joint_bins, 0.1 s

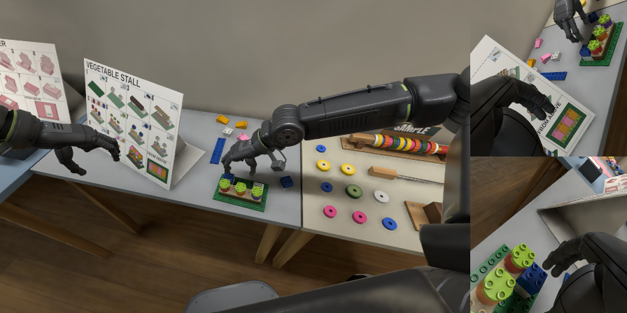R joints 109 47 -123 122 89 -30 3, 432 -81 85, 0 0 -100, 36 93 0, 54, tips 13 6 105, 20 72 106, 5 73 106, -8 34 55, -18 33 50. L joints 133 77 -125 122 114 -56 -21, 424 238 202, 0 0 -100, -50 87 0, 54, tips 12 -6 104, 20 -73 105, 6 -73 105, -8 -34 55, -18 -33 50. Torso joints 605. Base. Head -10 50. Camera 129 -12 521, 63 -11 -77, -17 -98 0

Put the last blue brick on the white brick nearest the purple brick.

124 141 134 125 149 115 89 177 128 128 128 128 128 128 128 128 128 128 128 128 128 128 128 128 128 128 128 128 128 128 171 128 128 128 128 128 128 128 128 128 128 128 128 128 128 128 128 128 128 128 128 128
